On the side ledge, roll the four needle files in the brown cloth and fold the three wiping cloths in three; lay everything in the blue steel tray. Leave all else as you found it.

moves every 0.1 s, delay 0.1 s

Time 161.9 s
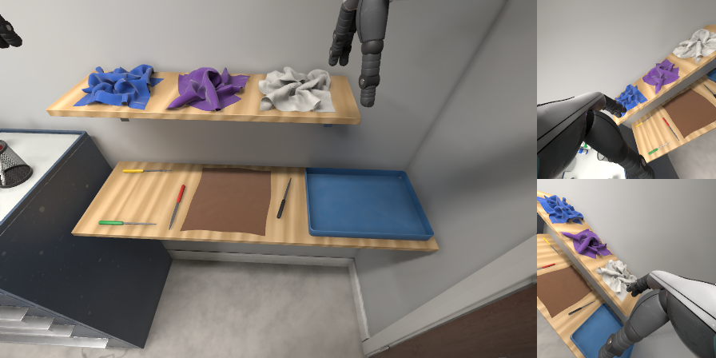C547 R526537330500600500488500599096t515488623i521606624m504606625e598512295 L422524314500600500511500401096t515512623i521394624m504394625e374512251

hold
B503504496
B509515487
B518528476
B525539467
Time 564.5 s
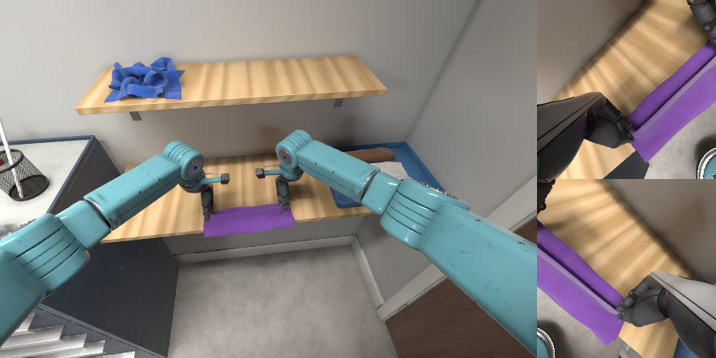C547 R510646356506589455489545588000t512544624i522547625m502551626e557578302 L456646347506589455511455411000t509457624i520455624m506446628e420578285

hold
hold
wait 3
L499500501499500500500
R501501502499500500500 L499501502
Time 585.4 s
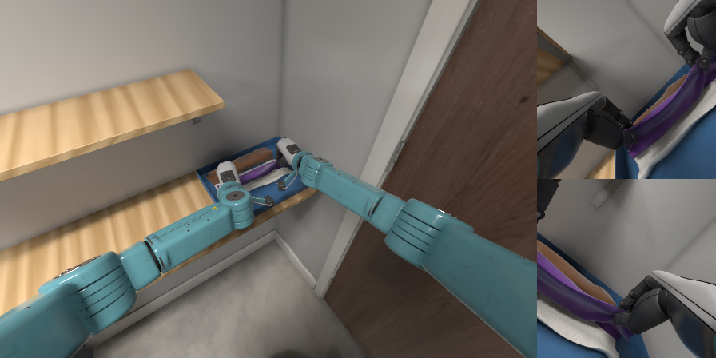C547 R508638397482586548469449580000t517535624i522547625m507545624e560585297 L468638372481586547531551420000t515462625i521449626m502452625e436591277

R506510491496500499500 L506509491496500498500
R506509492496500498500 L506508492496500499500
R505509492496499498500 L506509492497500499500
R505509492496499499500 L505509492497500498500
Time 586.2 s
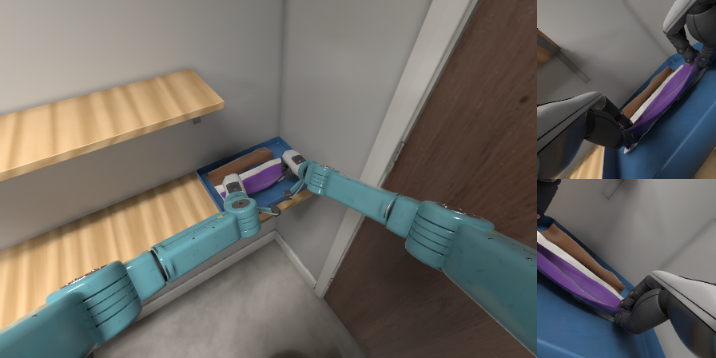C547 R513645390485591539467458584000t517535624i522547625m507545624e568585296 L473645365484591539533542416000t515462625i521449626m502452625e438594275

R503501496506500503500 L503502495506500502500
R502501497505500502500e501509491 L502500497505500502500
hold
hold
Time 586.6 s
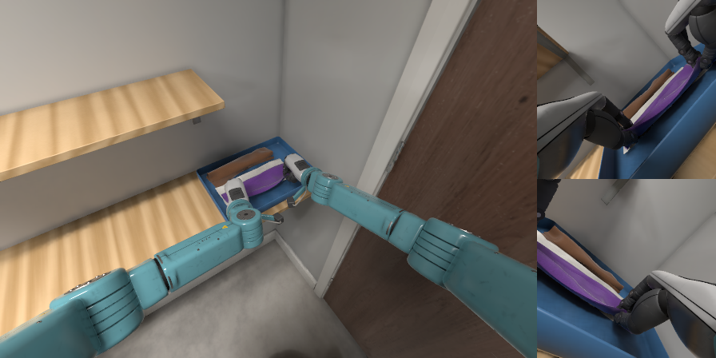C547 R514646389482587545468451581000t517535624i522547625m507545624e569590292 L473646364482587545532549419000t515462625i521449626m502452625e438596273

hold
hold
R500499500499500499500t502525490i497485492 L500500500499500499500t503471487i497520490
R500499500498500499500t500515495i498496498m498502499 L500499500498500499500t502484493i499509496m502499498
R501499500497500499500t499496499i500515501m497519501 L500499500497500499500t501505498i500489500m501484501
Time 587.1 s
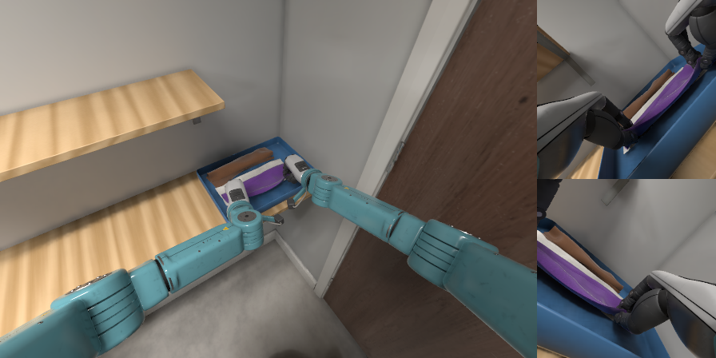C547 R514646388481587546468450581000t517535624i522547625m507545624e569590292 L474646364482587546532550419000t515462625i522449626m502452625e439596273

R501499500497500499500t499484501i500523501m498528502 L500499500496500499500t500520499i500479500m501475500
R500498500496500498500t499480501i500526500m498529501 L500498500496500499500t500523500i499475499m501480500
R500498500495500498500t499484501m499516500 L500498500496500498500m501484499
R501498499495500498500t500493500 L501498499495500498500t500507500i499492499m501493499
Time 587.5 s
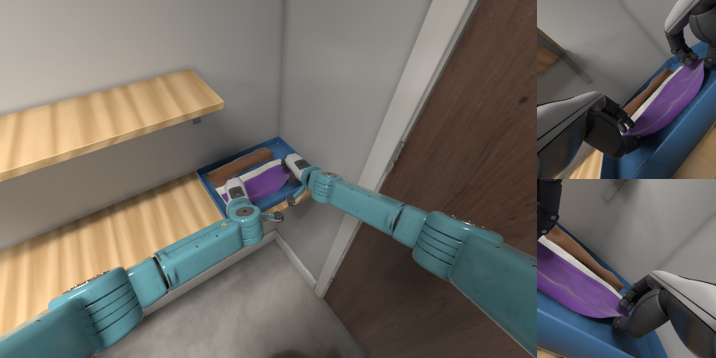C547 R514645388483589542467455583029t515524624i521567626m505570626e570587294 L474645363483589542532545417029t515475624i522432626m503431625e438595273

R501499499495500498500i500502500m500501500 L501499499495500498500m500496500e497496504
R502498499495500498500 L501498499496500498500
R502497498t500501500 L501497498497500499500
R502496497498500499500t500501500 L502496497497500499500
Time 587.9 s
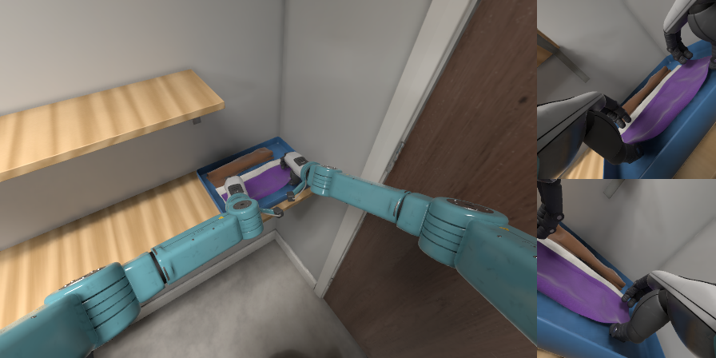C547 R514645388486592536466461586044t515517624i521576625m504576625e572582298 L474645363486592537534539414044t515483624i521424625m504424625e437594275

R501495497498500499500 L502494497
R502493499498500500500 L501493498498500499500m500501500
R501492498498500500500 L501492498
R500489497500500500500 L500489497500500500500
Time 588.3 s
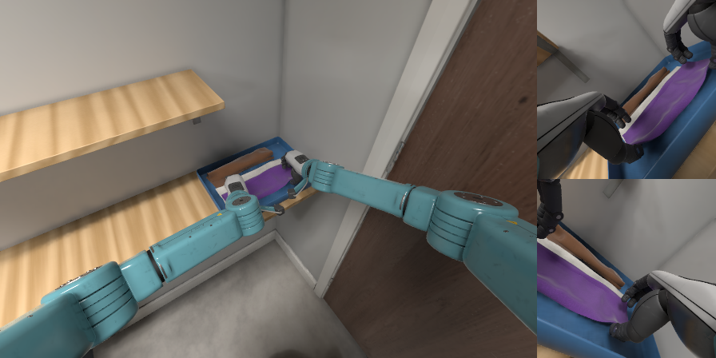C547 R515643387487593533466464587043t515518624i521575625m504576625e574580299 L475643362487594533534535413044t515482624i521424625m504424625e436594275

R499487496501501500500 L499487496502501501500
R497483494502502501500 L496484494503502501500
R494480493503502501500 L494481493503502501500
R492477492503502501500 L492477492503501501500
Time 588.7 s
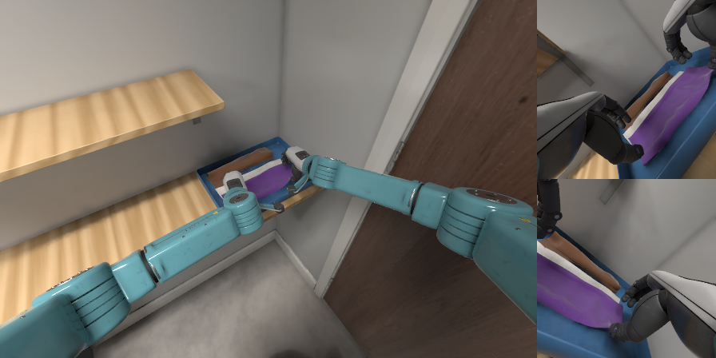C547 R515637385487593534467463587043t515518624i521575625m504576625e578578298 L474637360487593535533537413043t515482624i521424625m504424625e432594274

R491476492503501501500 L492476492503501501500
R494484495 L494484495e488497501
R498494498
hold
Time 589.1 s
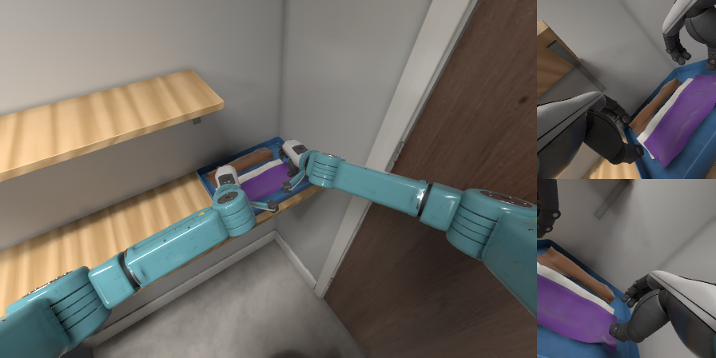C547 R512628382487591538469460586043t515518624i521575625m504576625e581578298 L471628357487591539531541414043t515482624i521424625m504425625e426594273

hold
B500501501
B497504508
B492510521
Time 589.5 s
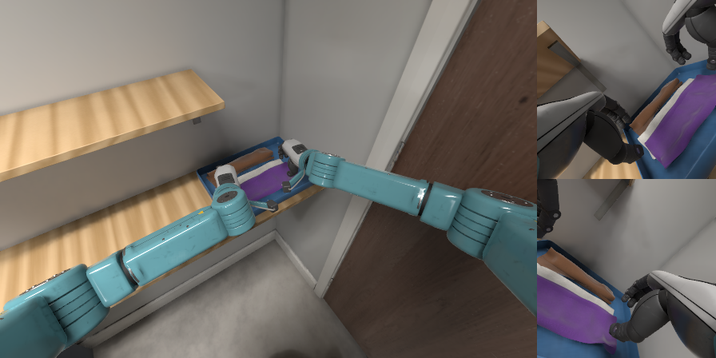C547 R512628382487592538469460586043t515518624i521575625m504576625e581578298 L471628357487591539531541414043t515482624i521424625m504425625e425594273

B487517537
R497499498501500500500 L498499498500500500500 B482524551
B478529561
B476532567
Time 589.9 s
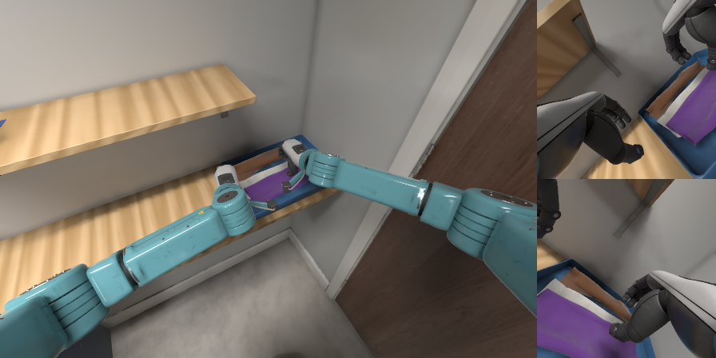C547 R511628382486591538469460586043t515518624i521575625m504576625e578578298 L471628357487591538531541414043t515482624i521424625m504425625e423594270

B475533570
B475533571
B476531567
B478528559
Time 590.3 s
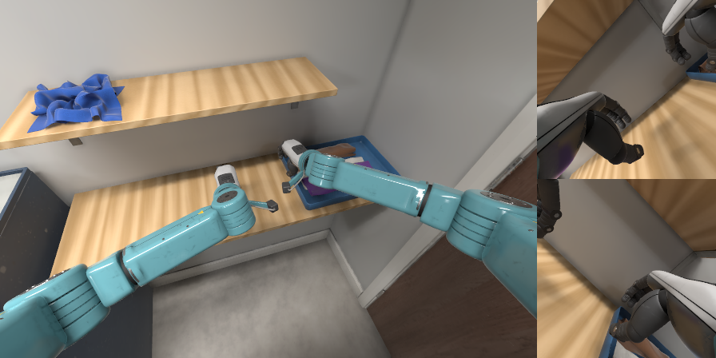C547 R511628382486591538469459586043t515518624i521575625m504576625e581578297 L471628357487591538531541414043t515482624i521424625m504425625e426594273

B482523548
B488516536
B493509521
hold
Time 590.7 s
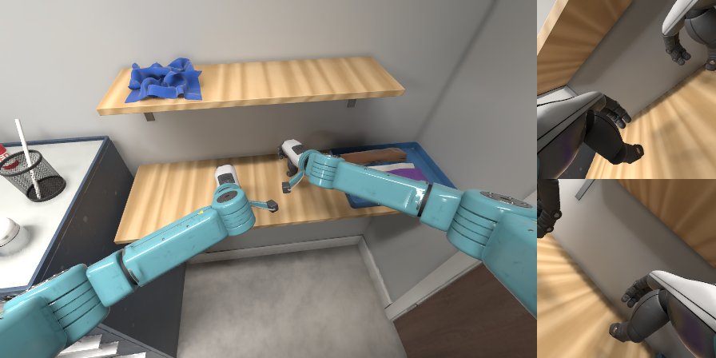C547 R512628382487591539469459586043t515518624i521575625m504576625e582578298 L472628357487591539531541414043t515482624i521424625m504425625e426594274

hold
hold
hold
hold
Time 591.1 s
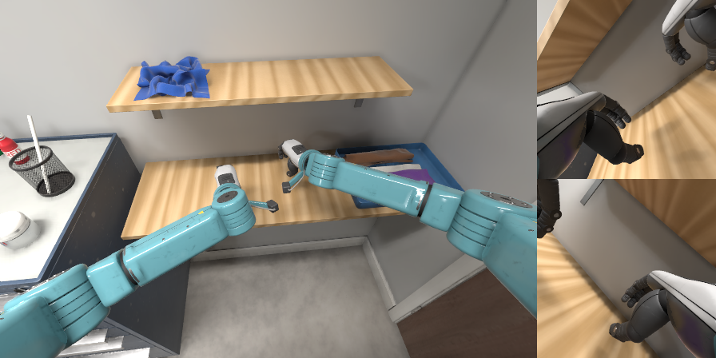C547 R511628382486591539469459586043t515518624i521575625m504576625e581578297 L471628357487591538531541414043t515482624i521424625m504425625e425594273

hold
hold
R498494491501500500500t500498500i500502500m500502500 L495494496501502500500t500502500i500498500m500497500
R496486481502501501500t500493500i500507500m500507500 L489487492503504501500t500507500i500493500m500492500
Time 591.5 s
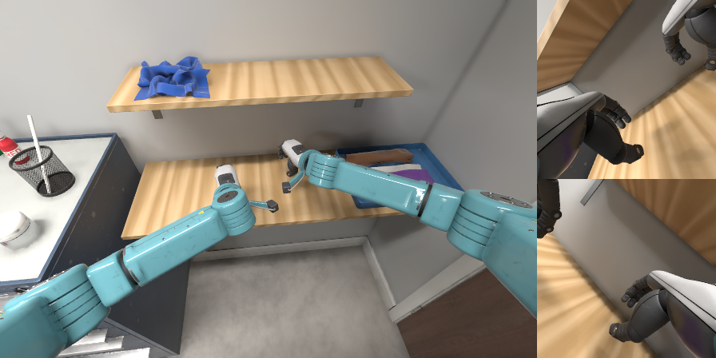C547 R511628382486591539469459586043t515518624i521575625m504576625e581578297 L471628357487591538531541414043t515482624i521424625m504425625e426594273

R493478471504501502500t500492500i500508500m500507500 L482479488504505501500
R490474467505501502500t500494500 L479473486505507501500
R488471468505502502500 L477470487505508502500
R486468471505502501500e504500498 L476469489505507502500e463487491
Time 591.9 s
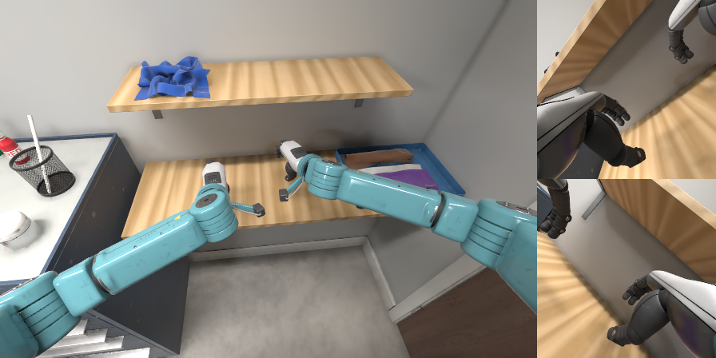C547 R509620371485589543471454584056t515511624i521583625m504582625e587580294 L465620353489589544524546414056t515488624i521417625m504417625e414593270

R484467475505501501500e499497502 L475467491505507501500
R482466479505500501500e495497505 L475466491505507501500
R479465480504500502500e490498507 L474465492505506501500
R478463482504500501500 L474463493504506500500
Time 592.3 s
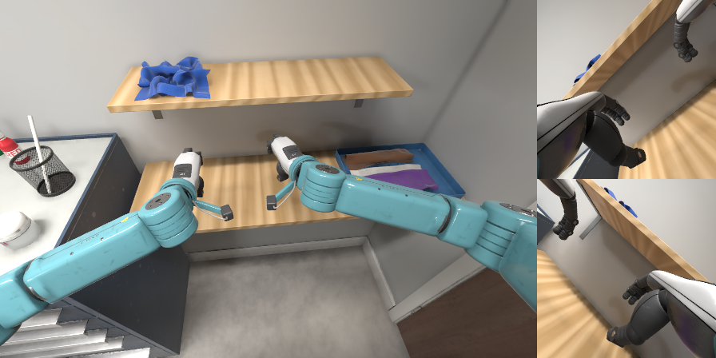C547 R502606361484585550474447581058t515510624i521583625m504583625e587580294 L455606349492585552513553416057t515489624i521417625m504417625e399587265

R476461484505500501500 L475461494504507500500
R475462486505500501500 L475462494505507500500
R475462489504500502500e476492513 L476462495505506501500
R475462492504500502500e475488515 L478462497504506501500
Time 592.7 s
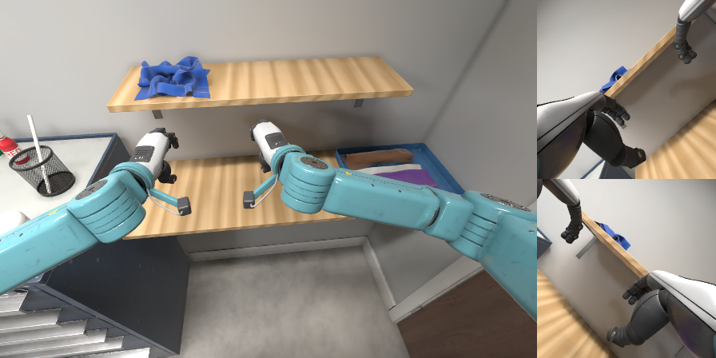C547 R494592354482582555475442578058t515510624i521583625m504583625e579579298 L445592346496582557506557418058t515489624i521417625m504417625e385578259

R475459495503499501500 L481459499503507500500
R474456498501498500500 L481456501501507500500e478466490
R473456500 L482456502500507500500e482465492
R474460501500498500500 L484460504500507500500
